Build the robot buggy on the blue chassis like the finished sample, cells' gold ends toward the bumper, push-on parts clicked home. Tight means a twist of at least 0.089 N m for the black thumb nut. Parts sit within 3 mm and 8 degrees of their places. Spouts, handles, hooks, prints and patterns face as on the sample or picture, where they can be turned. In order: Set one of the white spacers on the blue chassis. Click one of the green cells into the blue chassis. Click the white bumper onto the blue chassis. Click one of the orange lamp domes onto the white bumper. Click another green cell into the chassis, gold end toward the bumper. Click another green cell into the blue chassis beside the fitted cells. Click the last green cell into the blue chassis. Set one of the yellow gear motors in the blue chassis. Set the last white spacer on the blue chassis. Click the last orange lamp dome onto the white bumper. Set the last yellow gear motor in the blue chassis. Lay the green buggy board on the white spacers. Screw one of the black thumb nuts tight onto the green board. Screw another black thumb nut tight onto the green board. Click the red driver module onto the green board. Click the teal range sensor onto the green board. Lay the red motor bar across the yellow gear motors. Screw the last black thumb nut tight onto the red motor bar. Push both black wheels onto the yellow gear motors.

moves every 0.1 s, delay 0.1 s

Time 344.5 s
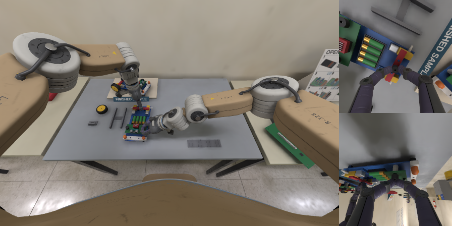C555 R469623317431569522469500405000t500492645i500508645e570552302 L458623351500600500463500593010t500513645i500486646e439531303 E500554

L501498497500557500500e502504501
L500499497500558501500
L500498497500558501500e504502499
L501498497500557500500e503505501
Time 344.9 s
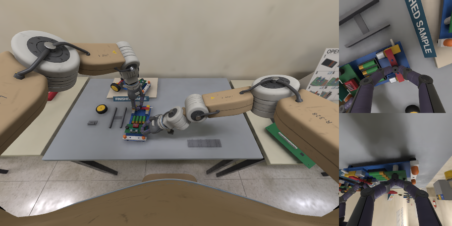C555 R469622316431569522469500405000t500492644i500508645e570552302 L458622351500600500556500583010t500513646i500486646e439530303 E500554

L501499497500558500500
L500499496500558500500e502501501
L500498496500556500500e502504501
L500499496500556500500e502501501
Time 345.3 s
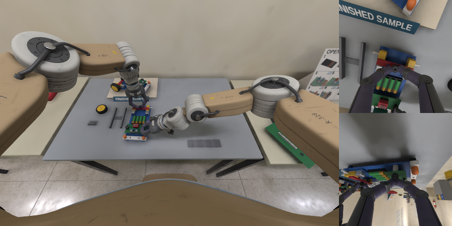C555 R469623316431569522469500405000t500492644i500508645e570552302 L458623351500600500598500521010t500513646i500486646e438531303 E500554

L500499496500552501500t500488494i500516493e503497501
L500498496500534501500t500496498i500506498
Lt500501500i500499500
Lt500504501i500498500
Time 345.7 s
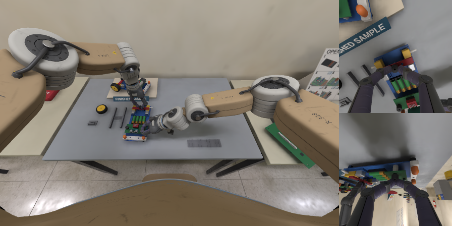C555 R469622316431569522469500405000t500492644i500508645e570552302 L458623350500600501592501461012t500513645i500485646e438529303 E500554

Lt500505500i500496499
L500498498500500500500
Lt500503500i500498500
Lt500502500
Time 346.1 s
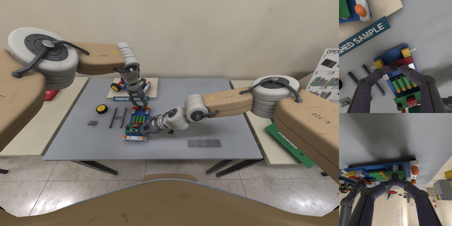C555 R469623317431569522469500405000t500492644i500508645e570552302 L459623350500600500592500461020t500518645i500481646e438529303 E500554

hold
Lt500502500
L499498498500499500500
L499495498500493500500
L500492499500484500500
L500491499500467500500
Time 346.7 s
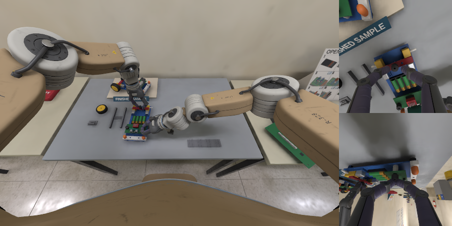C555 R469623317431569522469500405000t500492644i500508645e570552302 L458621350500600500595500468024t500521646i500480646e438528303 E500554

L500493498500452499500
L499495498500444499500
L499497499500443500500
L499499498500442500500
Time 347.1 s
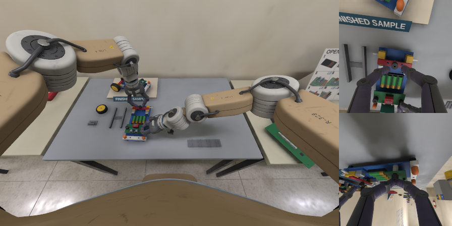C555 R469623317431569522469500405000t500492644i500508645e570552302 L458619351501600500592499540024t500521646i500480646e439532303 E500554

L499499498500443500500e505506500
L499499498500442500500
L500498498500443500500e505501500
L499499497500443500500
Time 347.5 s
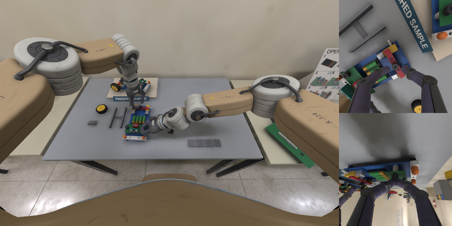C555 R469622317431569522469500405000t500492644i500508645e570552302 L458619351500600500539500592024t500521646i500480646e439533303 E500554

L499498497500444500500e503501500
L499499497500443500500e502499499
L499499497500442500500
L499498497500443500500e502501499
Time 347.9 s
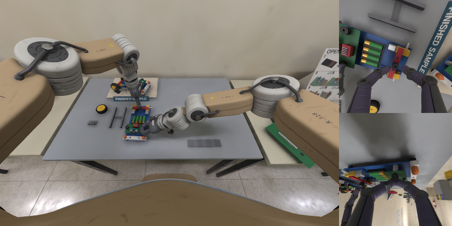C555 R469622317431569522469500405000t500492644i500508645e570552302 L458619351500600500454500589024t500521646i500480646e439532303 E500554

L499498497500442500500
L499498497501443500500e499500500
L500499497501442500500e500498500
L499499497500443499500e501500501
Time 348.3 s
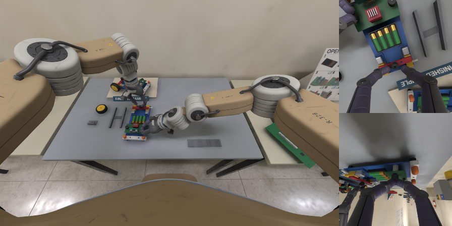C555 R469622317431569522469500405000t500492644i500508645e570552302 L458619350500600500402500522024t500521646i500480646e438532303 E500554

L500499497500443499500e502502500
L500499497500442500500
L500498497500442500500e503500499
L500499497500442500500
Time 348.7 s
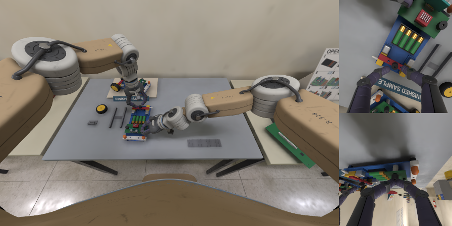C555 R469622317431569522469500405000t500492644i500508645e570552302 L458619350500600500427500432024t500521646i500480646e438532303 E500554

L500498497501442500500e501501500
L500499497501443499500e499500501
L500499498500443499500
L501499498500443499500e507509500
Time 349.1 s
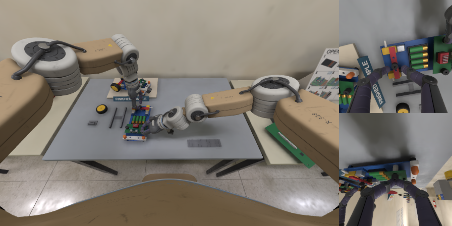C555 R469623317431569522469500405000t500492644i500508645e569552302 L458620350500600500496500400024t500521646i500480646e438533303 E500554

L501499497500446500500
L499498498500468500500
L499498497500489500500
hold
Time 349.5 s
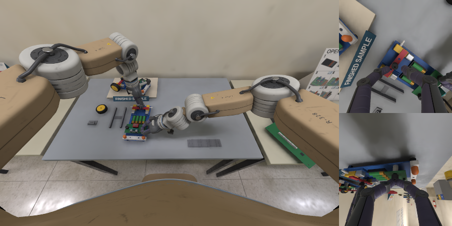C555 R469622317431569522469500405000t500492644i500508645e570552302 L458619350500600500562500422024t500521646i500480646e440535302 E500554

hold
L500502498501503501500
L500506498501506501500
L500506497500507500500
